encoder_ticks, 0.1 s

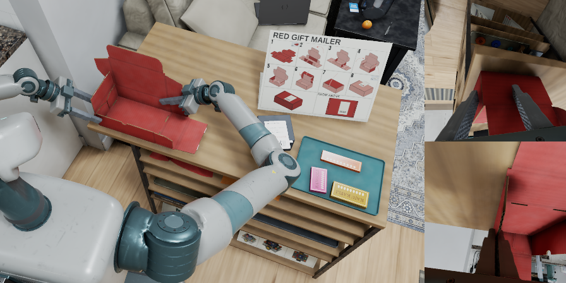R joints 55 33 -66 83 105 -48 -56, 680 -19 925, 11 83 -54, -99 13 0, 3. L joints 59 61 -78 110 89 -41 -32, 581 202 917, 25 -63 -74, 95 32 5, 64. Torso joints 776. Base. Camera -106 -340 2003, 51 9 -85, 21 -98 3
2674,2424,1296,2994,3245,1501,1406,3,2722,2737,1155,3305,3065,1577,1679,64,776,0,0,2048

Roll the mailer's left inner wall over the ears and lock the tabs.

2673,2422,1295,2992,3246,1500,1404,0,2730,2732,1144,3295,3090,1583,1648,63,776,0,0,2048
